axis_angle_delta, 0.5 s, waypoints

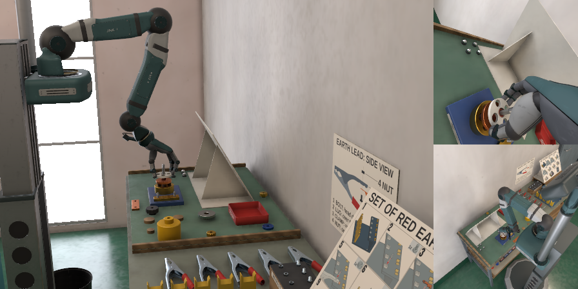R 393 48 100, 6 -15 -99, 94 33 0, 52, tips 15 10 124, 24 78 125, 6 78 125. Base. Camera 237 -1801 685, 18 95 -25, 98 -19 -1

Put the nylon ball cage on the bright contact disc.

position: 0.0 -0.1 -1.5; rotation: 0.54 0.15 -0.83 12.2; gripper: 3.8; thumb: 0.3 1.8 -0.2; index: -0.1 -0.9 -0.1; middle: 0.0 -0.8 -0.1
base: 0.0 0.0 0.0
